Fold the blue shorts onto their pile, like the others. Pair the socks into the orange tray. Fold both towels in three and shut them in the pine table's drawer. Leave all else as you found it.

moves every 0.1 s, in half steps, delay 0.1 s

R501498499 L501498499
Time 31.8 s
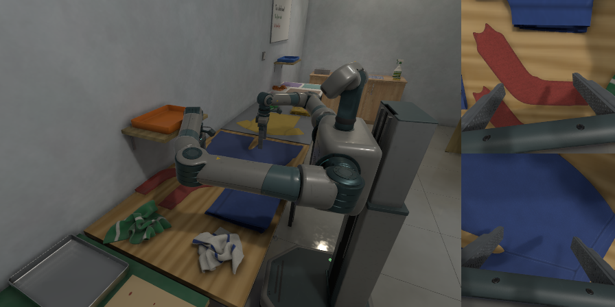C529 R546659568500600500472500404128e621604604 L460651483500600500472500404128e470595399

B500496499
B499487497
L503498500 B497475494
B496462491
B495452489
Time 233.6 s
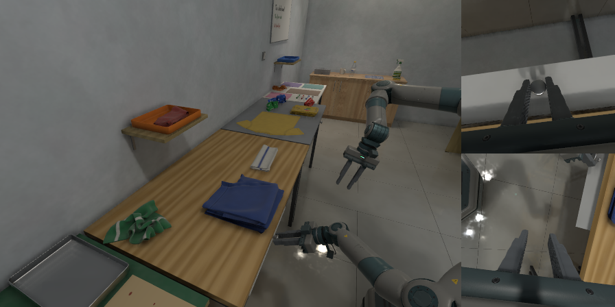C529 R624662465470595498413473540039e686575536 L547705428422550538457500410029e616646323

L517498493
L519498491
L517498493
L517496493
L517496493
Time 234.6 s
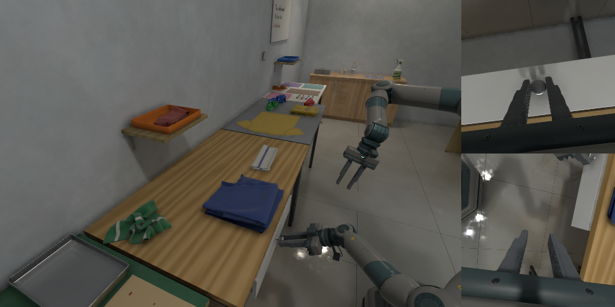C529 R624662465470595498413473540039e686575536 L551705426422550538457500410029e618647320

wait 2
L509498495
L517498493
L532498485
L545496479
L555496475
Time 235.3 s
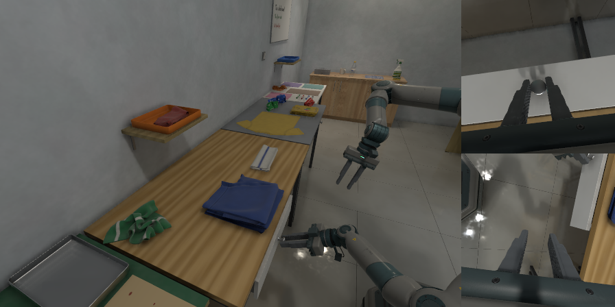C529 R624662465470595498413473540039e686575536 L555705424422550538457500410029e619648318

L557496474
L557496474
L557496474
L560496474
L560496474
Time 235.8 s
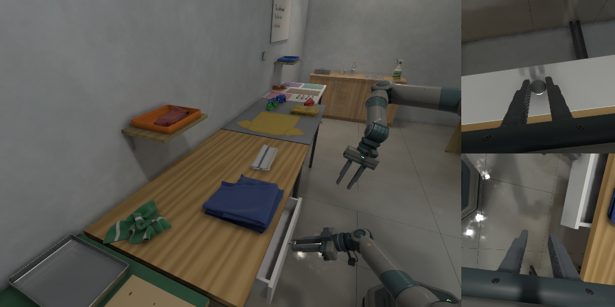C529 R624662464470595498413473540039e686575536 L565705419422550537457500410029e625650311

L560496474
L560496474
L560496474
L560496474
L558496475
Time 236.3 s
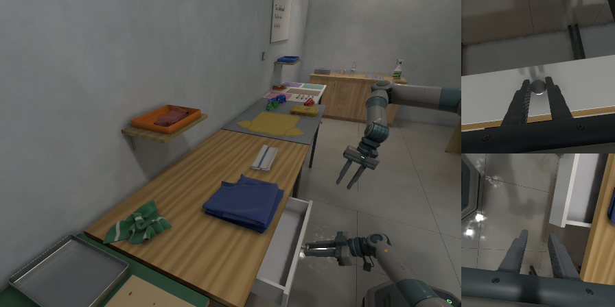C529 R624662464470595498413473540039e686575536 L577706414422550537457500410029e631653305

L558496475
L554496476
L546496480
L533496486
hold
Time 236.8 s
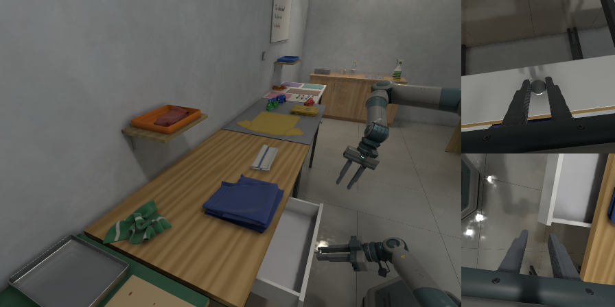C529 R624662464470595498413473540039e686575536 L588706408422550537457500410029e637654300

hold
hold
hold
L507496499
L509496498
L513496496
